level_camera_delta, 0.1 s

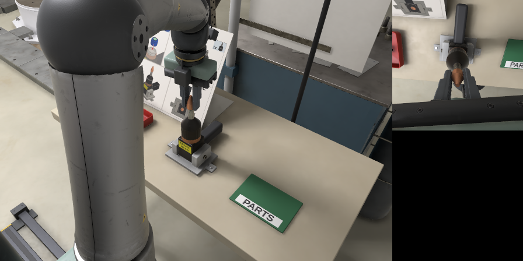R -11 482 619, 0 100 0, 88 0 -48, 19. Camera 674, 0 68 73, 100 0 0

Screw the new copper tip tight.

R500502500500558500481
